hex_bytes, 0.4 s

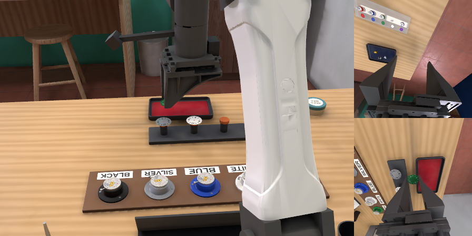R -22 337 586, -1 100 0, -18 0 98, 27. L -532 281 446, 0 100 3, -98 0 -19, 75. Camera 1194, 0 54 84, 100 1 0

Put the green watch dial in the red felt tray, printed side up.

6A7A038A27F080D85CA80800800800800800800000
